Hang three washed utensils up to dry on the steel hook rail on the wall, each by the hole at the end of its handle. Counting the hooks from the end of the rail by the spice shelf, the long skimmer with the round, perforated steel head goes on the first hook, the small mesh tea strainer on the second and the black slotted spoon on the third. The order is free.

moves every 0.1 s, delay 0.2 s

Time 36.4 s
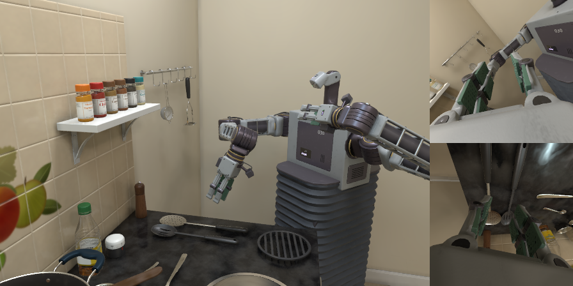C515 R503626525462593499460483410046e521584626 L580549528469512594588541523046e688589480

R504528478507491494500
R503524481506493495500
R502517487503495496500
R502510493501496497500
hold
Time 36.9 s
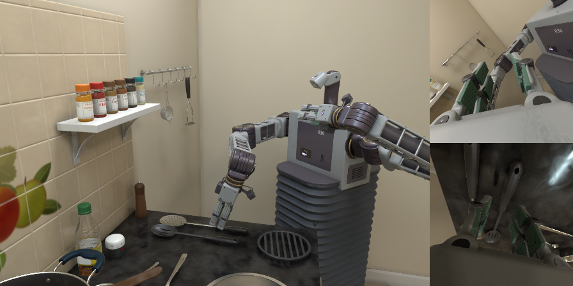C515 R504640513470595508473500404046e536588609 L581549528469512594588541523046e688589480

hold
R500499502
hold
hold
hold
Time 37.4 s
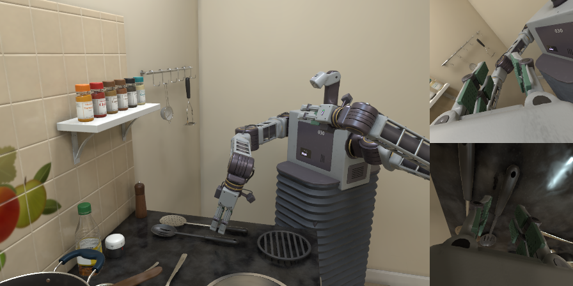C515 R504642512471596507475500403046e537589608 L581549528469512594588541523046e688589480

R501497503 L500499502
R501497504 L499499503
R501497503
hold
R501498502
hold
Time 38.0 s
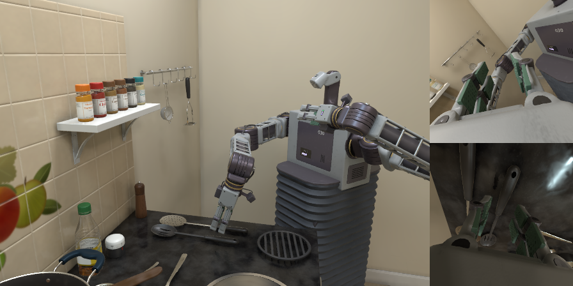C515 R504641512472596507475500403046e536589609 L580549529469512594588541523046e687589480

R500501502
R500506502500501500500
R499512502
R497517502500501500500
R496519502500501500500
R496518502
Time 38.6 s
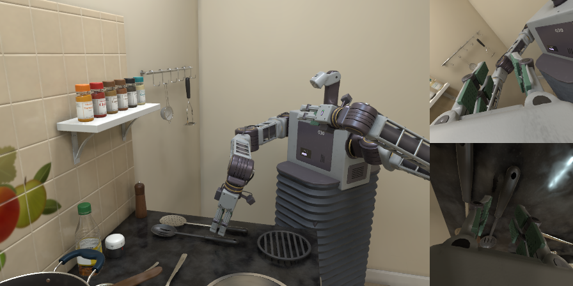C515 R504646512472596508474500404046e537591608 L580549529469512594588541523046e687589480

R497514503
R498508503
R499503503
hold
hold
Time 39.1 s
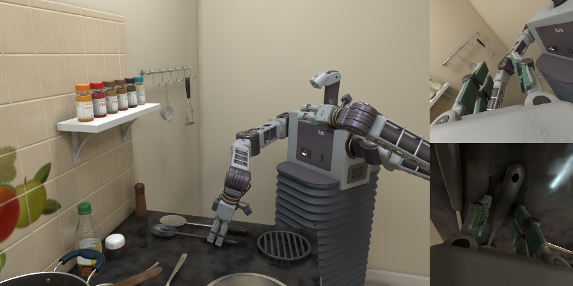C515 R502654513472596508473500404046e538594608 L580549529469512594588541523046e687589480

hold
R500501502501500500460
R500501503501500500460
R500501503500500500460
R500501504501500500464
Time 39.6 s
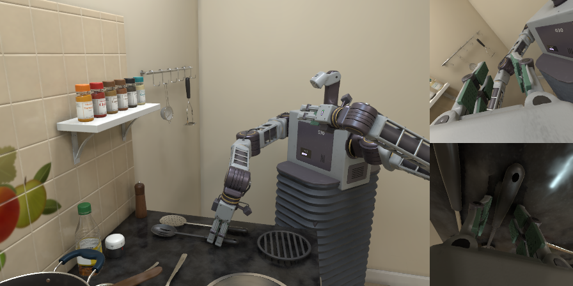C515 R502653512472596508473500404036e538594607 L580549529469512594588541523046e687589480

hold
hold
hold
hold
R500493506
R499483509500502501500
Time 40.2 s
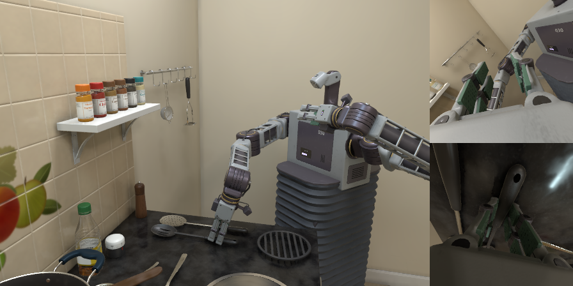C515 R502654512472596508473500404023e538594607 L580549529469512594588541523046e687589480

R498468512498507501500
R498458516496513500500
R499454520494519500500
R498454523493522500500e483488518
R497456525493523500500 Le495503499
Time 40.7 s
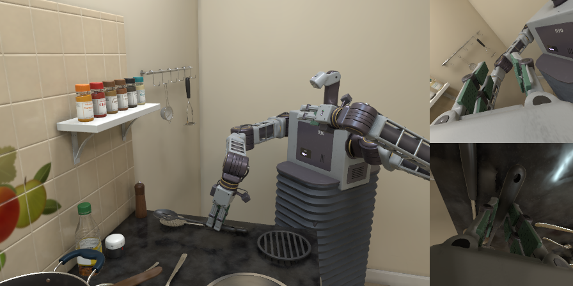C515 R500637519473596508456495410023e530587615 L580549529469512594588541523046e687589480

R496459527494523500500
R497461529494523500500e486484519
R496459531494523501500e486469524
R497461534494523501500e487463529
R497463535494523500500e490461531
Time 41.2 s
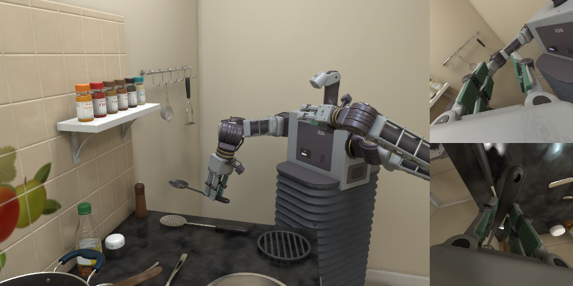C515 R498616533475597507423485438023e520578629 L580549528469512594588541524046e687589480

R497465536494523499500e493464531
R496465538494524499500e495467532
R496466538495523500500e498469532
R496466537495523500500e500472531
R497466537495523500500e500477530
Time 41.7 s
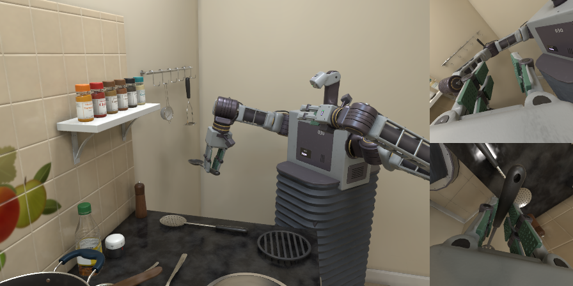C515 R496598552478597506405480478023e515559649 L580549529469512594588541524046e687589480

R497466538495524499500e503476531
R497466538495524499500e505478530
R496466538495523500500e507479529
R496466538496523500500e509478528
R497466538496524500500e509480527
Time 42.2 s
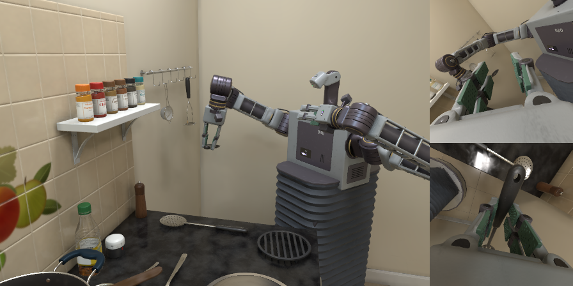C515 R494581572481598505405480523023e517547667 L580549529469512594588541524046e687589480

R497467538496524500500e512480527
R497467537496523499500e513481526
R497466537496523499500e516480525
R496467537496523500500e515483523
R496467538496523500500e516485522
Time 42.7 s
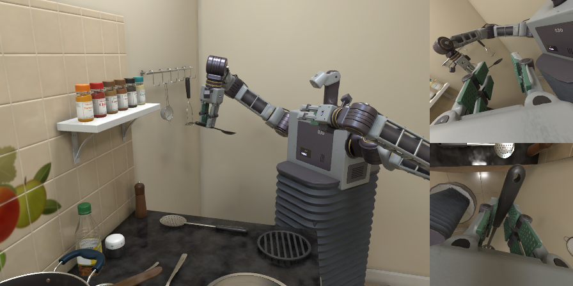C515 R493563592484599505424485563023e524535683 L580549529469512594588541523046e687589480

R497467538497523500500e517485520
R497467538497523499500e515488517
R496467538497523499500
R494469537497523500500
R492470538497523500500
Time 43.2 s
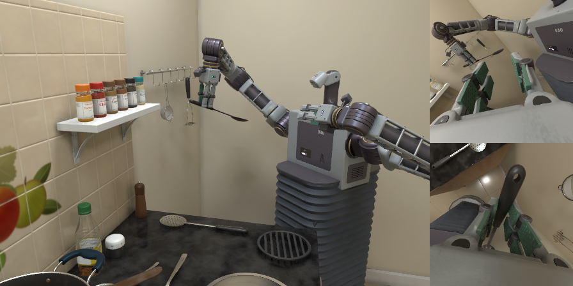C515 R490546612487599504458491590023e532529695 L580549529469512594588541523046e687589480

R489472539497523499500e510494510
R486473539497524499500e516488507
R483475539497524500500e519484503
R481478537498523500500e519484499
R480481534498521500500e514486494
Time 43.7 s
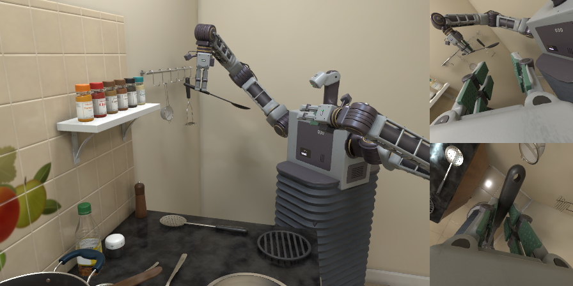C515 R483532632490599503502497600023e540524702 L580549529469512594588541523046e687589480

R480485530499518500500e510489491
R480489526499511500500e505492490
R482491521e502494489
R487493515e500496490
R493496510e499498493
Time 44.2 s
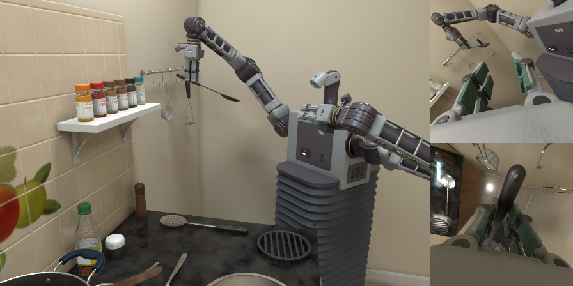C515 R472524647492600502528500596023e545519699 L580549529469512594588541523046e687589480

R498498505
hold
hold
hold
hold
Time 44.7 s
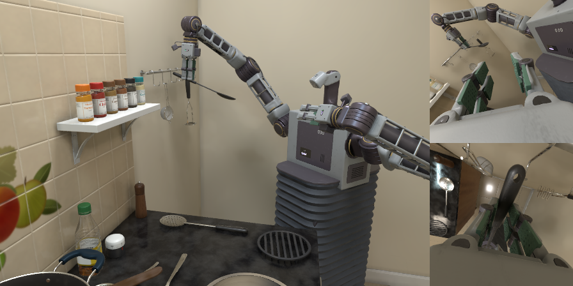C515 R470524650491600503528500596023e546518698 L580549529469512594588541523046e687589480

R501499500
hold
R501499501
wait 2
R502501504502501500500
R502503508505502500500
R502505511508502501500
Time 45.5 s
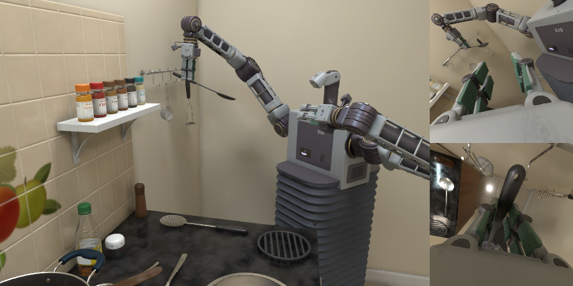C515 R470524650491600504528499596023e546518698 L580549529469512594588541523046e687589480

R502506513509502501500e505496498
R502507511507502501500
R502506507504502500500
R501507504e495505503
R500507502e494507505
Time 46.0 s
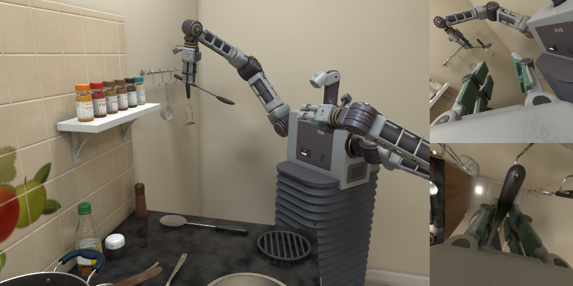C515 R470528655490598517532487594023e548517699 L580549529469512594588541523046e687589480

R500507502500500500500e494506505
R501507501500500502500e496506507
R500509501501500505500e496508511
R499509502503500509500e497510515
R498510503504500513500e498511519
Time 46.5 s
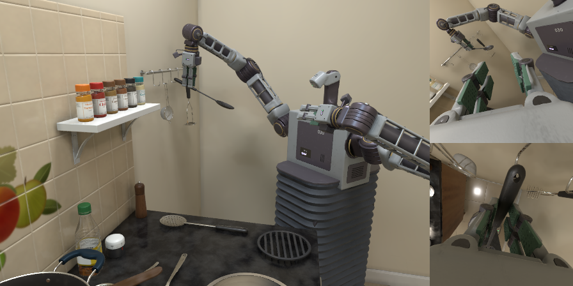C515 R470533655487597518533487594023e546520705 L580549529469512594588541523046e687589480

R497510503504500515500e498513521
R496510502504500516500e496515520
R495509502504500517500e495515518
R494508503505500517500e495516516
R493508503505500516500e494517514
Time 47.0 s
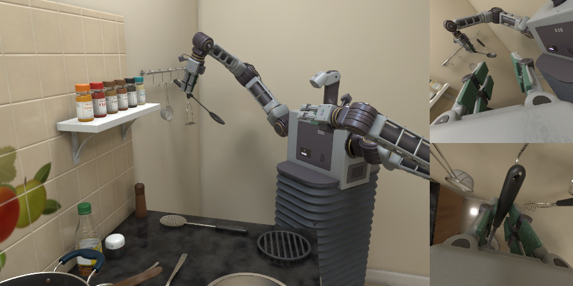C515 R467539656459588526536490593023e545528717 L580549529469512594588541523046e687589480

R493508503505500516500e492518513
R492507503505500517500e492518512
R492506504505500517500e492518511
R492504504504500516500e491519509
R491504504504500516500e491519508
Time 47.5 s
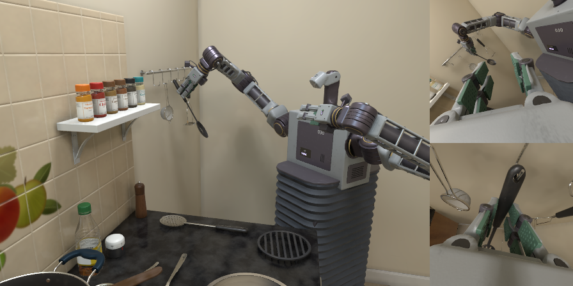C515 R463544657434567533539493592023e542538724 L580549529469512594588541523046e687589480

R490504504505500516500e491519507
R490504504505500516500e491520507
R491504503504500516500e491520506
R494503503503500513500e493516504
R497501502502500508500e495510502
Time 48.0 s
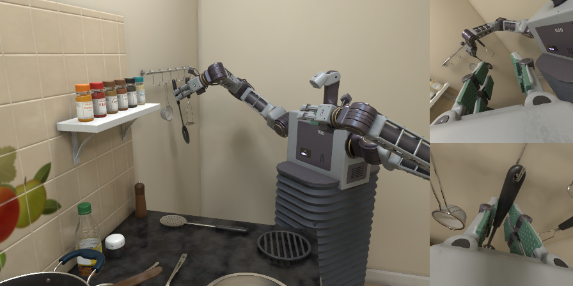C515 R457547659417541537540498592023e537549729 L580549529469512594588541523046e687589480

R499499502501500504500
hold
hold
hold
R501499501500500500523
hold
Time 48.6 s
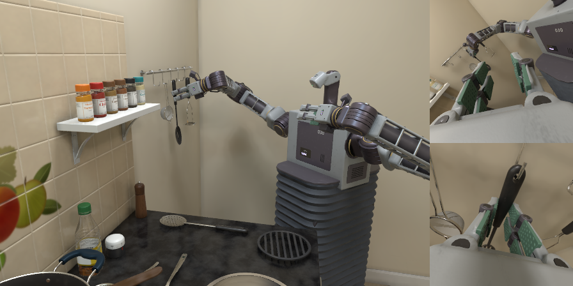C515 R456547659414534538540499592023e536552730 L580549529469512594588541523046e687589480

hold
hold
hold
hold
hold
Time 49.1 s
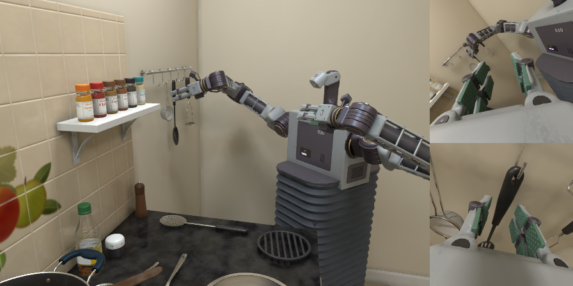C515 R456548659414534538540499592046e536552730 L580549529469512594588541523046e687589480

hold
R509498497e497501497
R518498493501500500500e495502496
R527500487504498497500
R533502481508496493500
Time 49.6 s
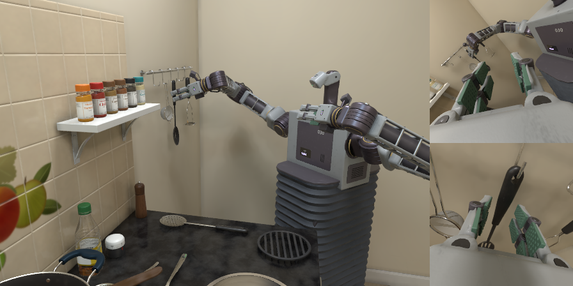C515 R458547658414534538540499592046e535553730 L580549529469512594588541523046e687589480

R533504476512494489500
R529508473515492486500
R525512471516491485500e500475479
R522515470515490485500e500476477
R519515470515490485500e496481476
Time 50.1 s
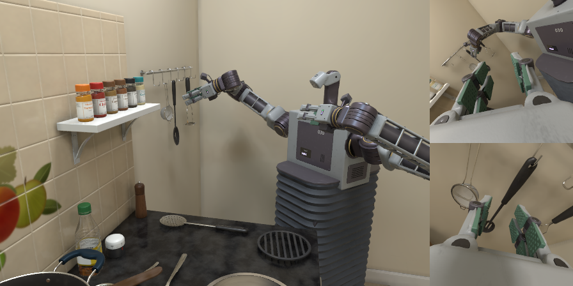C515 R474551646417541537527474592046e535544722 L580549529469512594588541523046e687589480

R516517469515489485500e494485473
R513518468514488485500e493487473
R512520469514488485500e493490472
R511519469514487486500e495488472
R511519468514486486500e497488471
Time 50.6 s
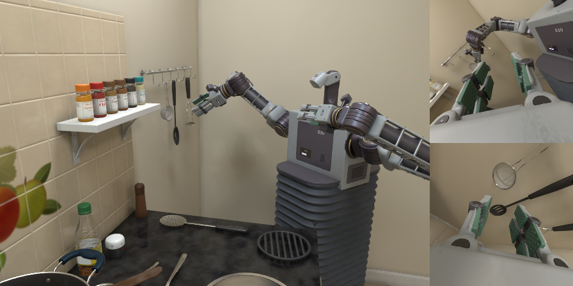C515 R483561628423553534498444583046e532535708 L580549529469512594588541523046e687589480

R511519468513486486500e495491471
R511520469512486486500e494495471
R510519469512485487500e500490470
R510519469512485487500e502489470
R511519469512484487500e498496470
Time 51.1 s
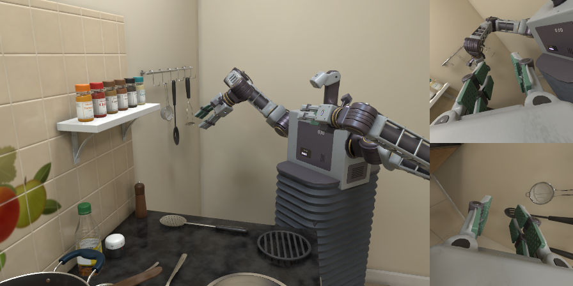C515 R488572610430565530462430561046e531530692 L580549529469512594588541523046e687589480

R511520469511484487500e493502471
R510520470510484488500
R510519470510483488500
R511520469510482488500
R511520469510482488500
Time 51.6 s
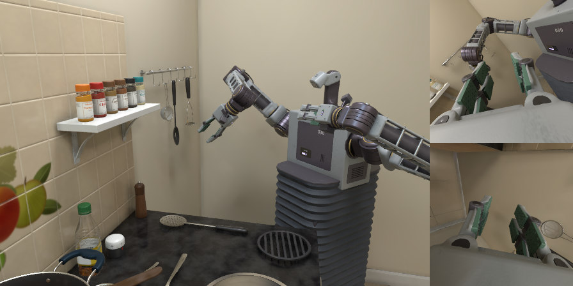C515 R494584592438574526432433529046e528530676 L580549529469512594588541523046e687589480

R510521470509482488500
R510522471509481488500
R510523472509481489500
R510523472508481489500
R510524472507480489500
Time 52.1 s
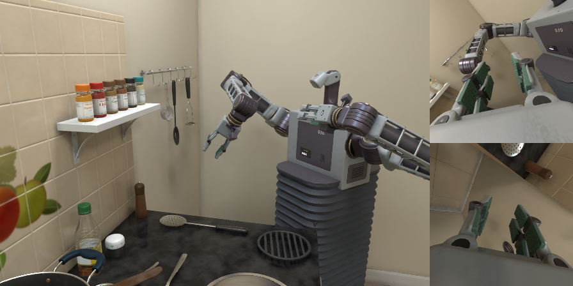C515 R499596575448583521414449490046e524536661 L580549529469512594588541523046e687589480

R509525473507480490500
R509526473506480490500e498516475
R510526474506480490500
R509527475505479490500
R509528475505479490500
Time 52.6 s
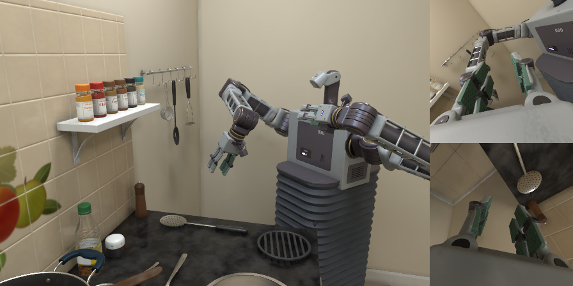C515 R504610559459590516417470452046e523544648 L580549529469512594588541523046e687589480

R508529476505479491500
R508529476504478491500e495529480
R509528477503478491500
R508528477503479491500
R508527478502480492500
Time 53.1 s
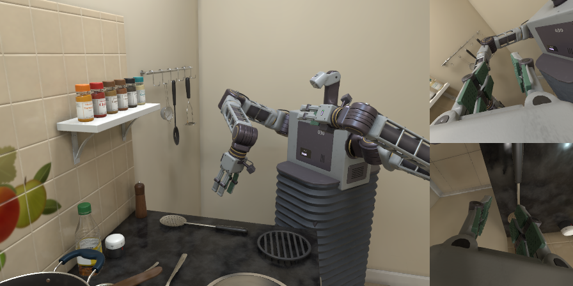C515 R509626544470595511440490421046e521558637 L580549529469512594588541523046e687589480

R508524480501481493500
R506520484501484495500
R505515488500487496500
R504509492500491497500
R502505497500495498500
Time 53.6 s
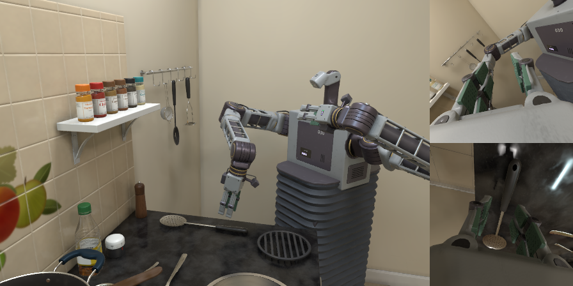C515 R513640533480598506470500405046e522568629 L580549529469512594588541523046e687589480

R501501500
R500499501
hold
hold
hold
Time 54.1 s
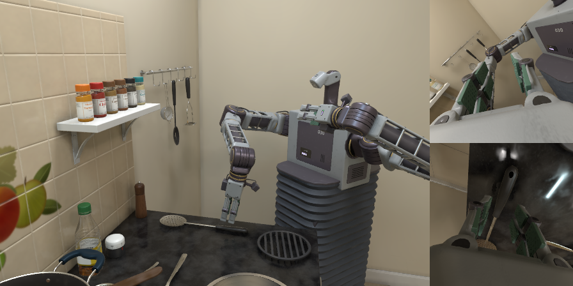C515 R513643531482598505476501403046e522570628 L580549529469512594588541523046e687589480

hold
hold
R500498502
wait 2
R501498502
hold
R500501502
R501507503499501500500
R500513504499502500500
R499517504500502500500
R498517503500502500500
R498516502
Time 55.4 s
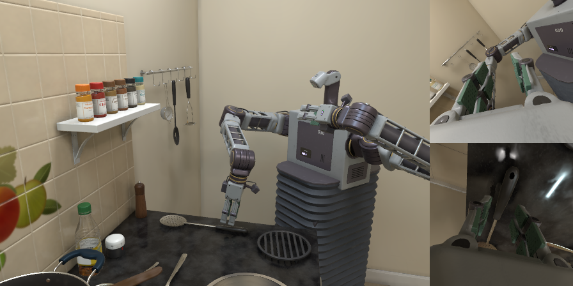C515 R513647532482598505474500403046e521572629 L580549529469512594588541523046e687589480

R499512502
R499508502
R499503502
hold
hold
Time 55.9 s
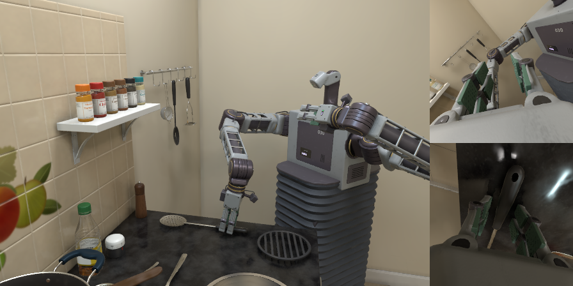C515 R512654532483598505473500404046e521575628 L580549529469512594588541523046e687589480

hold
R501499502500500501460
R501499502500500501460
R500500502500500500460
R500500501500500500471
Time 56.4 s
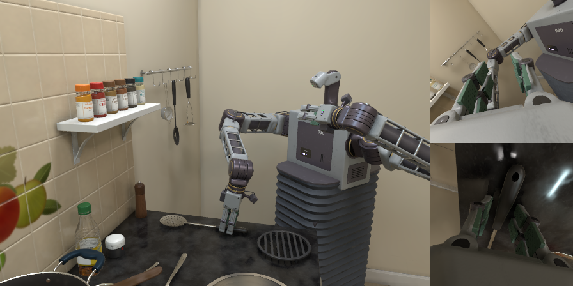C515 R512654532482598505473500404029e521575628 L580549529469512594588541523046e687589480

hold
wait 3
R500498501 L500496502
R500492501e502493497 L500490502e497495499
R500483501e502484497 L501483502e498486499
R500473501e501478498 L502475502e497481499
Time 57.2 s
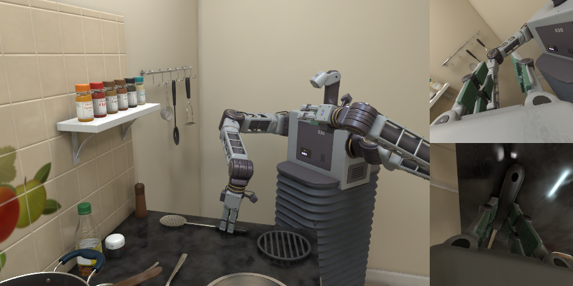C515 R512654532482598505473500404023e521574628 L580549529469512594588541523046e687589479

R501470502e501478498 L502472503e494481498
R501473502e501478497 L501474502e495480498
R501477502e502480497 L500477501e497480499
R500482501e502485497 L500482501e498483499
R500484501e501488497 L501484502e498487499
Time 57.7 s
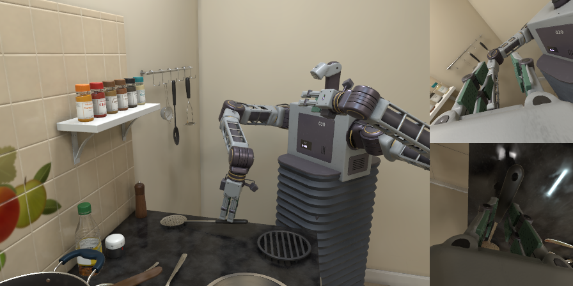C515 R512641532482598505473500404024e521561628 L580536529469512594588541523046e686577479

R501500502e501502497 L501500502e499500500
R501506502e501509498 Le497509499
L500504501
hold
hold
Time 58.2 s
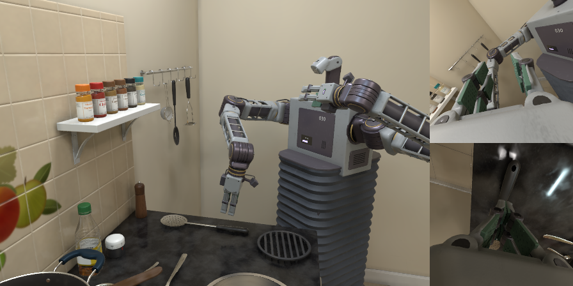C515 R512639532482598505473500404000e521559628 L580534529469512594588541524046e686576479

R501498502500500500540
R500498502500500500540
R500499501500500500540
R500499501500500500533
hold
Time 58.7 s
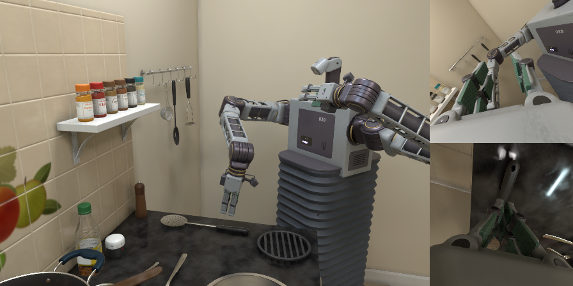C515 R512638532482598505473500404022e521559628 L580533528469512594588541523046e686575479

hold
R501498502
hold
hold
R501503501499500499500
R503508501
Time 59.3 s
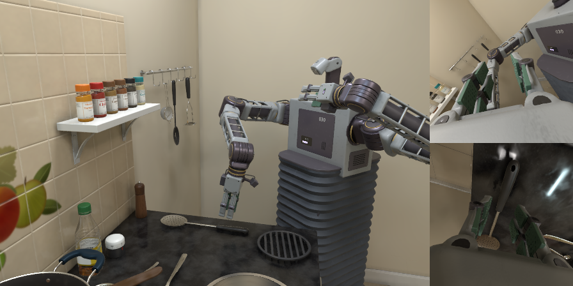C515 R512639532482598505473500404046e521559628 L580533528469512594588541523046e686575479

R504515501499500498500
R505519500499500497500
R503520501499501497500
R500519502
R498517502
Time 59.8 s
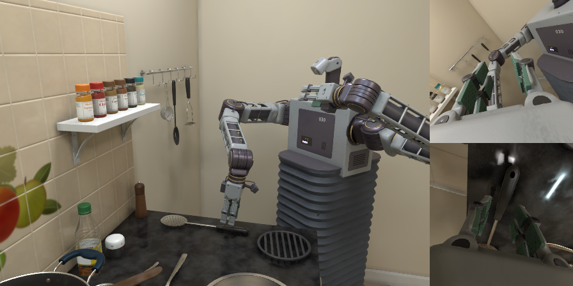C515 R514647532486599504472500404046e520565628 L580533528469512594588541524046e686575479

R498515502
R499511502
R500507502
hold
hold
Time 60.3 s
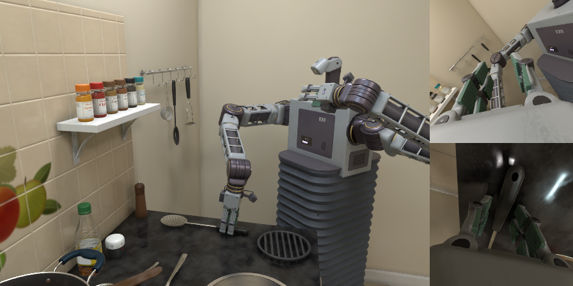C515 R513655532487599503472499404046e520568627 L580533528469512594588541523046e686575479

hold
R500502501500500500490
R500502501500500501490
R500502502500500501460
R500503502500500501490
R500503502500500500490
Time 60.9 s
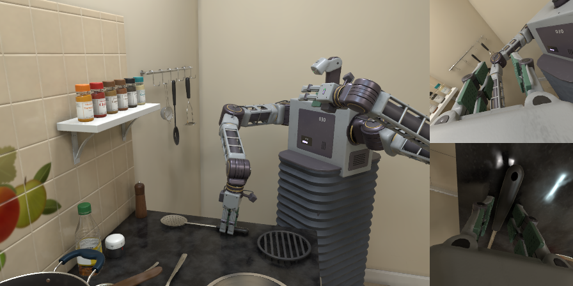C515 R513654532487599503472500404037e520569627 L580533528469512594588541523046e686576479

R501503502500500500475
hold
hold
hold
hold
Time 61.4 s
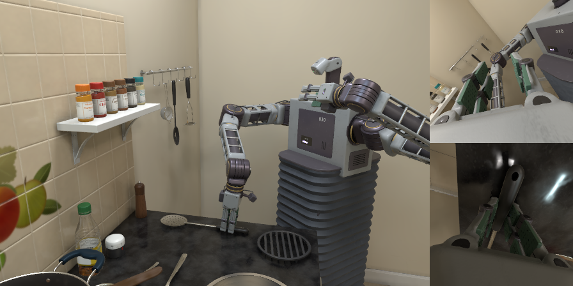C515 R513654532487599503472500404023e520569627 L580533528469512594588541523046e686576479

R500498502
R499491503
R498480505500503501500
R498471506499508501500
R497465507498514502500
R495462508497520502500
R494461509497522502500
